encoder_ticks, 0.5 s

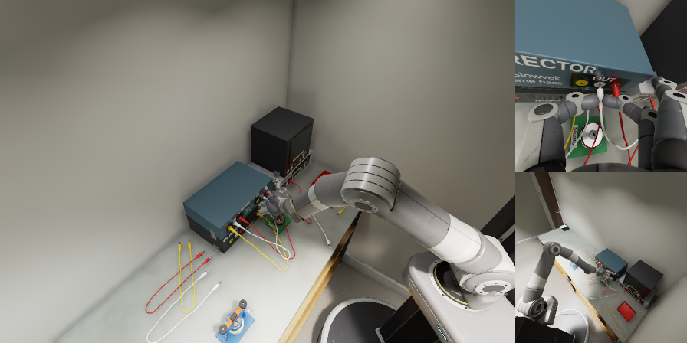R joints 20 51 -30 111 34 -28 85, 473 -562 136, 23 -77 -59, -80 -50 34, 4, tips 0 -16 158, 30 95 177, 0 12 162, -30 94 176. Torso joints 821. Base. Camera 671 211 1017, -15 -73 -67, -98 20 -1
2275,2630,1709,3314,2436,1733,3021,4,0,-16,158,30,95,177,0,12,162,-30,94,176,821,0,0,2048

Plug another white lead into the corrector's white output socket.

2274,2635,1707,3305,2440,1737,3018,0,0,-3,151,30,95,177,0,-8,149,-30,94,176,821,0,0,2048
